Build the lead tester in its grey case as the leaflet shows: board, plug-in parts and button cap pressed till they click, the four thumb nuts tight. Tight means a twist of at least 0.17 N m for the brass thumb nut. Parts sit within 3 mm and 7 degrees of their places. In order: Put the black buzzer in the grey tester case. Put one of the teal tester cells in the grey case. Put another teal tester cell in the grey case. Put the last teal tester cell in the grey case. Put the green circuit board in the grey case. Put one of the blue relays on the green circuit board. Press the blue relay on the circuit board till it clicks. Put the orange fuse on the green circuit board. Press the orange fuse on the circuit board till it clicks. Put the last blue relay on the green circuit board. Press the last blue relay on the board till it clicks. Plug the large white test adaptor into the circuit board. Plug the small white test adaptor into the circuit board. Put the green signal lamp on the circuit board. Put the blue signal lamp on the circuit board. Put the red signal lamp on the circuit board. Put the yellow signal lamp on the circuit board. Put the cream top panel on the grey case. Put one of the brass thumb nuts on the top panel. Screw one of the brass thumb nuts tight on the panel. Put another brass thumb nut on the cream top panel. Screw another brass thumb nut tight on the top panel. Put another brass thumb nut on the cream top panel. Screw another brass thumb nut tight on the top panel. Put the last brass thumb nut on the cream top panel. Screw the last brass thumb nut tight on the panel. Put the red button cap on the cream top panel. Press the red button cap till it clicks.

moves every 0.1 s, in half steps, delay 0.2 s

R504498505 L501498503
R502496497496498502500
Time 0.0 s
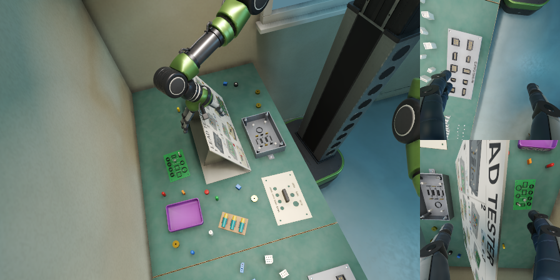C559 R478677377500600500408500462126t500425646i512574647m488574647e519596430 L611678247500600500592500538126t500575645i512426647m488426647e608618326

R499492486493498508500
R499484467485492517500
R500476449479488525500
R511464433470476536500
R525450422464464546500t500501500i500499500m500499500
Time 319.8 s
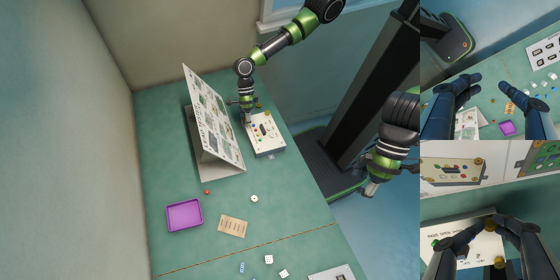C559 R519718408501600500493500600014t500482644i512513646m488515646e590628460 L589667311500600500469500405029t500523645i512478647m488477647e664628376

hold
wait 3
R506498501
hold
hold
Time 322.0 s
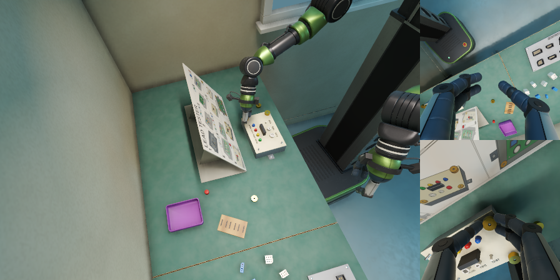C559 R520718408500600500521500598020t500479645i512516646m488516647e594629462 L589667311500600500469500405029t500523645i512478647m488477647e664628376

Rt500500499i500504500m500504500
Rt500501500i500504500m500504500
Rt500500501
R500494500i500502500
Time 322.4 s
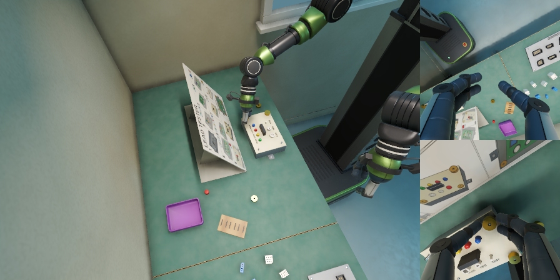C559 R520718408500600500521500598025t500477644i512520646m488520647e594629462 L589667311500600500469500405029t500523645i512478647m488477647e664628376

R502472501m500501500
R507448509500498500500i500501500
R530436543500482500500
R557442585500464500500
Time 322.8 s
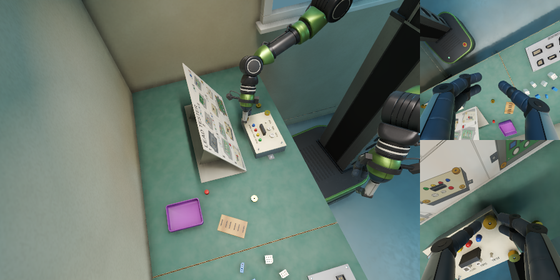C559 R520714408500600500520500598028t500477646i512522646m488522647e596629462 L589667311500600500469500405029t500523645i512478647m488477647e664628376

R581470619500448500500
R588502631500440500500
R575544609501444498500
R553572575501454498500
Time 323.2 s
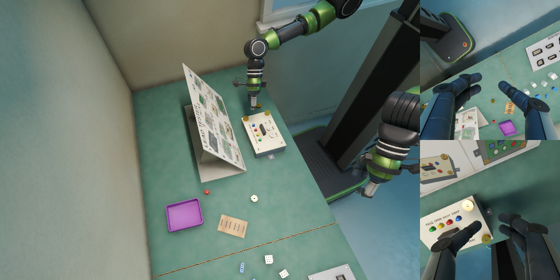C559 R531708425499600500495500600028t500477646i512522646m488522647e610630469 L589667311500600500469500405029t500523645i512478647m488477647e664628376

R530576541501472498500
R513560517501486498500
R503534506
R502514501500498500500
